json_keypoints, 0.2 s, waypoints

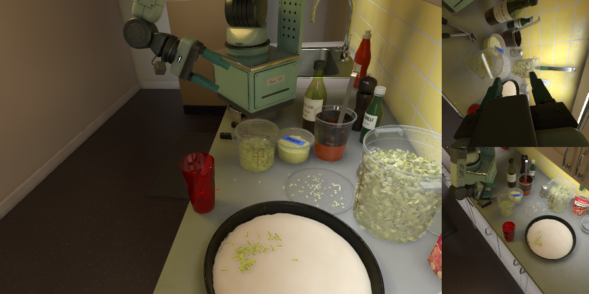R 253 212 1184, -64 58 -50, -37 34 86, 60. Camera 590 837 1443, -38 -74 -56, -86 50 -8
{"arm": {"points": [330.5, 142.4, 1244.3, 268.1, 198.3, 1149.6, 238.3, 225.1, 1218.6]}}

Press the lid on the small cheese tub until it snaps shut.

{"done": true}
